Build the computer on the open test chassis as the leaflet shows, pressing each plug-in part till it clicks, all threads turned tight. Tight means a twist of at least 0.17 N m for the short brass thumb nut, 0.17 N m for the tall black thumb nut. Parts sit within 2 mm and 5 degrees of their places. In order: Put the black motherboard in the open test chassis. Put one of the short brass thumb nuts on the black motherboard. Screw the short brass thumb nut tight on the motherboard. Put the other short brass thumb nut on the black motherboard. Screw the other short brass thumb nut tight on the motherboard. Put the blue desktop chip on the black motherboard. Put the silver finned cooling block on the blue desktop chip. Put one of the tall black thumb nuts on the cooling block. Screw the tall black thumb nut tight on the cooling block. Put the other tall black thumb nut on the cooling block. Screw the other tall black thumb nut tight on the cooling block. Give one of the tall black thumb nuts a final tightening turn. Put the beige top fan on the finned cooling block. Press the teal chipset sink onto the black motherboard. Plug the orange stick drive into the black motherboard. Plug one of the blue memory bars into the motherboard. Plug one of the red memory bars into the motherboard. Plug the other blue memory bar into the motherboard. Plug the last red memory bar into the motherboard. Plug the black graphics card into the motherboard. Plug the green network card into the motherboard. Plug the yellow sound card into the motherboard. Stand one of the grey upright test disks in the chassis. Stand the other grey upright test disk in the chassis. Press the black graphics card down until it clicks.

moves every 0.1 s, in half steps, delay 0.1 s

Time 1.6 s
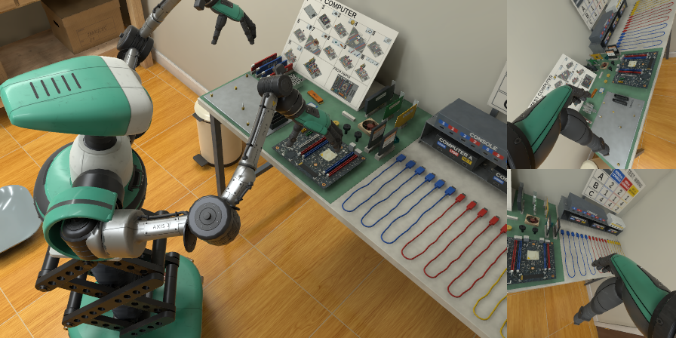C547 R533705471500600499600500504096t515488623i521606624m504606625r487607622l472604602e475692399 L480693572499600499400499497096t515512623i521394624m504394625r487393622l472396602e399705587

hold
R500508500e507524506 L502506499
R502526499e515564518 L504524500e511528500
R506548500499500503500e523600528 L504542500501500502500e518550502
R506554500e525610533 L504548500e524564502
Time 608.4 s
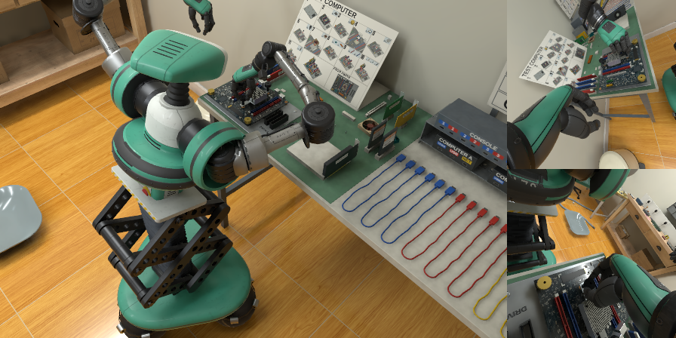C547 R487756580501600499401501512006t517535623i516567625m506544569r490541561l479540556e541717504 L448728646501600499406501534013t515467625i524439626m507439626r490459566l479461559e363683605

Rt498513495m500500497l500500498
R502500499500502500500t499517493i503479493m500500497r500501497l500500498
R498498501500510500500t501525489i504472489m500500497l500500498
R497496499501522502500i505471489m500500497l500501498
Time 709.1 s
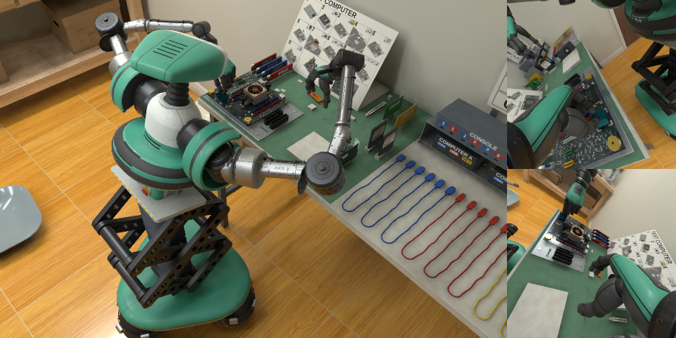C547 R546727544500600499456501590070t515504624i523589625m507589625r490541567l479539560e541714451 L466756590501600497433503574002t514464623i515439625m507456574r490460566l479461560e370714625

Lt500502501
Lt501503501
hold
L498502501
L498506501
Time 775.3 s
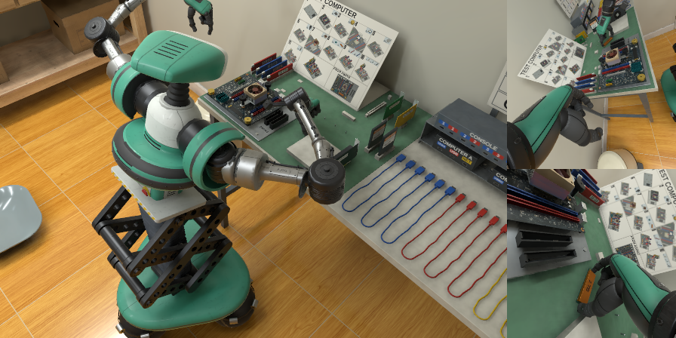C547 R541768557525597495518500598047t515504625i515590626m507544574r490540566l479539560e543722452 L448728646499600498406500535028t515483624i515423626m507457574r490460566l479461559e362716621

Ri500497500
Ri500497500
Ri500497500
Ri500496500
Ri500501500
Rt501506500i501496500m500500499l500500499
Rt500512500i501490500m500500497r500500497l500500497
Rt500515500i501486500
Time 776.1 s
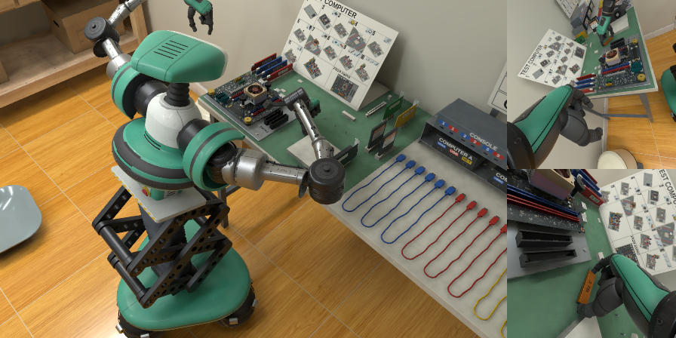C547 R541768557525597495518500598046t515504624i515587626m507544573r490540565l479539558e543722452 L448728646499600498406500535028t515483624i515423626m507457574r490460566l479461559e362716621

Rm500500497r500500497
Rt501516500i501485499m500500497r500500497l501501498
Rm500500497l501501498
Rm500500497r500500497l501501498
Rm500500497r500500497l500500498
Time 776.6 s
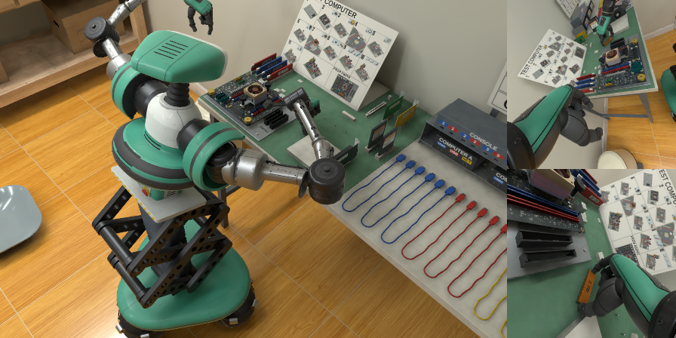C547 R541768557525597495518500598045t515505625i515586626m507544568r490540561l479540555e543722452 L448728646499600498406500535028t515483624i515423626m507457574r490460566l479461559e362716621

R498498501
R498490501m500500497r500501498l500500498
R498480501
R496460500e499484503
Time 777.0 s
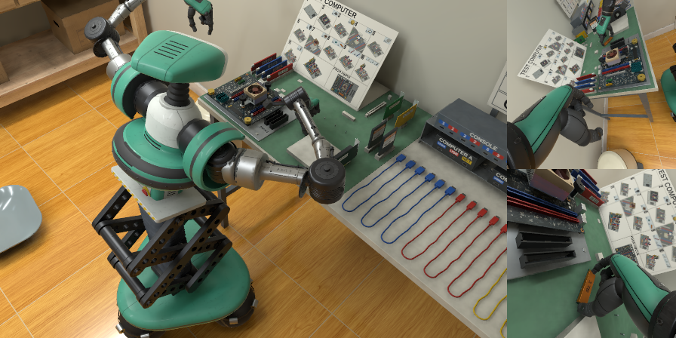C547 R541767558525597495518500598045t515505625i515586626m507544565r491541558l479540553e543721452 L448728646499600498406500535028t515483624i515423626m507457574r490460566l479461559e362716621

R488444502500496500500m500501498r499501499l500501499e499474503
R461440510498484501500
R432446517496472501500
R409456524496462500500r500501499l500501499
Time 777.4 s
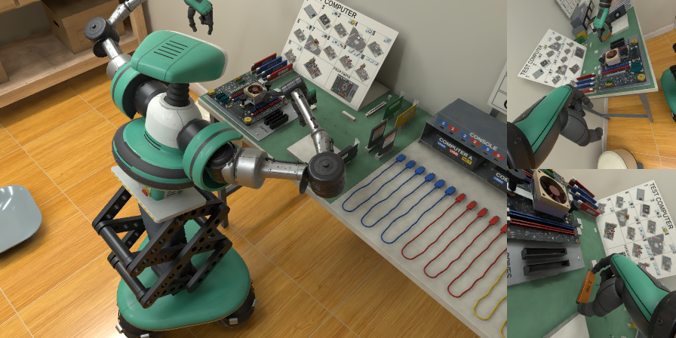C547 R534755560525597497508501600045t515505625i515586626m507545563r490541557l478541552e543716455 L448728646499600498406500535028t515483624i515423626m507457574r490460566l479461559e362716621

R398468525496458500500
R392476526496456500500
R392476526498456501500e503472554
R390476526498456501500e501472564
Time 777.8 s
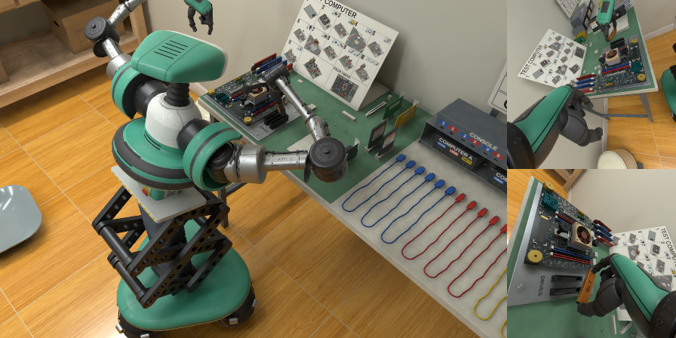C547 R512750565527596502477504597045t515505625i515586626m507545563r490542556l478542551e544712466 L448728646499600498406500535028t515483624i515423626m507457574r490460566l479461559e362716621

R391478528496456500500e501474570
R393480528496456500500
R398486525497456499500
R410510521498462501500
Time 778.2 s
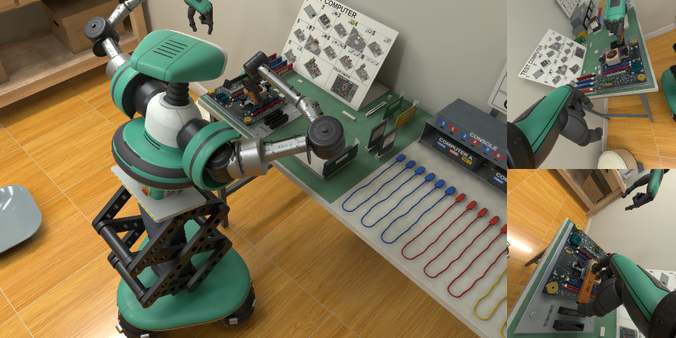C547 R490746571526596508448507585045t515505625i515586626m507545563r490542556l478542551e544707481 L448728646499600498406500535028t515483624i515423626m507457574r490460566l479461559e362715621

R428532519498470501500
R455550511498482501500
R476554505500490500500e501516519
R492544501e500510506
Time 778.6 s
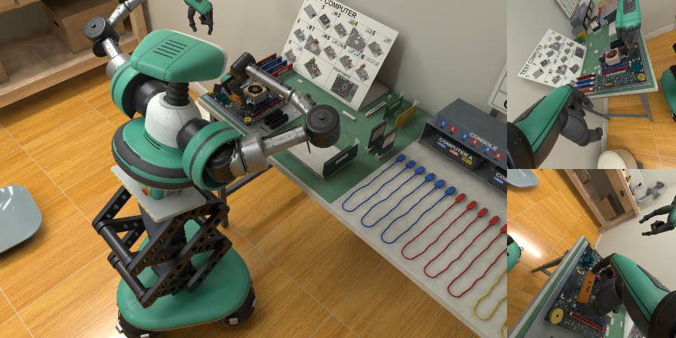C547 R480754574525596510436509576045t515505625i515586626m507545563r490542556l478542551e543709491 L448728646499600498406500535028t515483624i515423626m507457574r490460566l479461559e362716621

R497528499e504510499
R500512500
hold
hold
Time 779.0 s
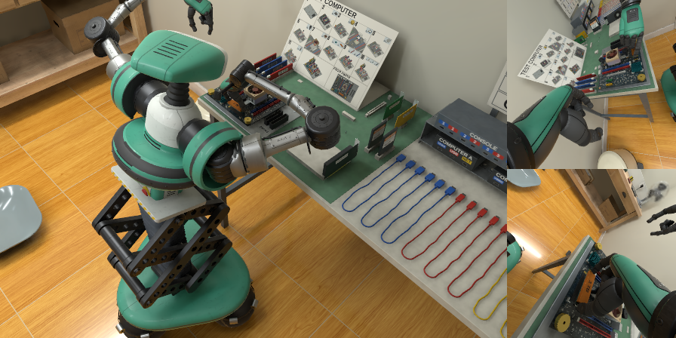C547 R479758574525596511435508576045t515505625i515586626m507545563r490542556l478542551e543711491 L448728646499600498406500535028t515483624i515423626m507457574r490460566l479461559e362716621

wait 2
R500502500499500503500
R500506500498500505500
R502508499497500508500
R501508497497500508500
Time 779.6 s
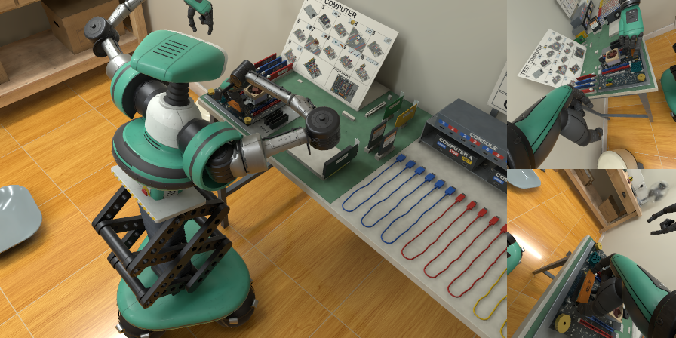C547 R479759574522597509435507576045t515505625i515586626m507545563r490542556l478542551e544712490 L448728646499600498406500535028t515483624i515423626m507457574r490460566l479461559e362716621

R499508498
R498508501
R498508501
hold
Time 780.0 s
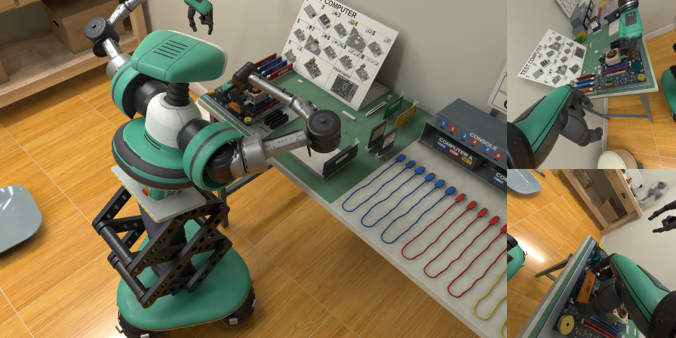C547 R479761574520598508435507576045t515505625i515586626m507545563r490542556l478542551e544713490 L448728646499600498406500535028t515483624i515423626m507457574r490460566l479461559e362716621

R499504498
hold
R500502500
R500502500
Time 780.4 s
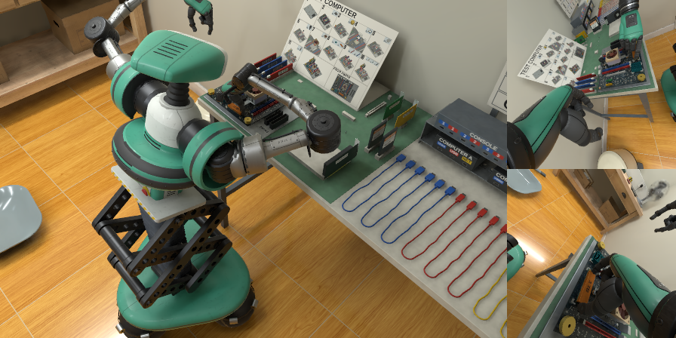C547 R479762573520598508435507576045t515505625i515586626m507545563r490542556l478542551e544714490 L448728646499600498406500535028t515483624i515423626m507457574r490460566l479461559e362716621

R500504500
hold
R499504498
hold
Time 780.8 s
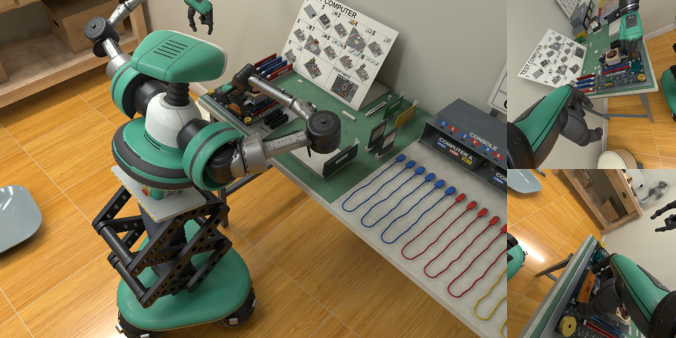C547 R479763574520598508435507576045t515505625i515586625m507545563r490542556l478542551e544714490 L448728646499600498406500535028t515483624i515423626m507457574r490460566l479461559e362716621

hold
Rt502515499r500501499
hold
R500502500
hold
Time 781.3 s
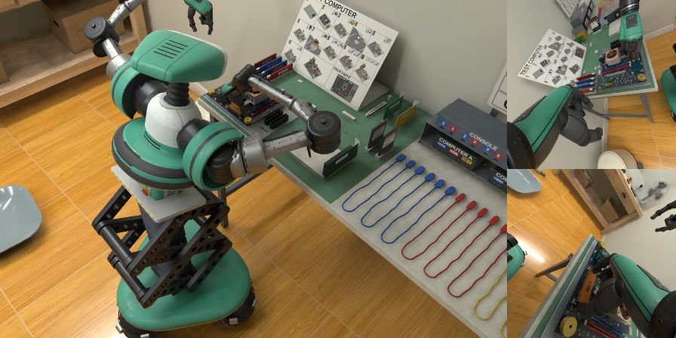C547 R479763573520598509435506576045t515505624i514586625m507545563r490543556l478542551e544714490 L448728646499600498406500535028t515483624i515423626m507457574r490460566l479461559e362716621

hold
hold
R502502499
hold
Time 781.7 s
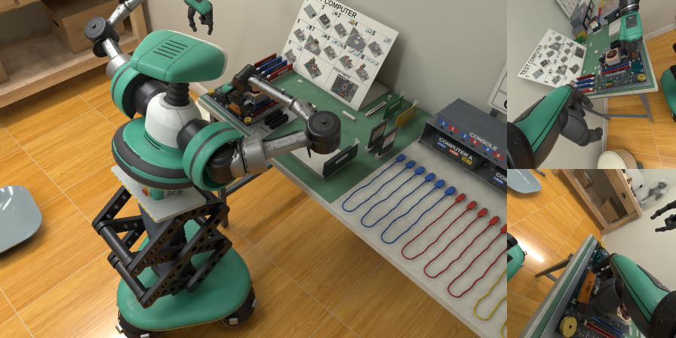C547 R479763574520598509435506576045t516505624i514586625m507545563r490543555l478542551e544714490 L448728646499600498406500535028t515483624i515423626m507457574r490460566l479461559e362716621

R499502498
R497502497
hold
R496502501
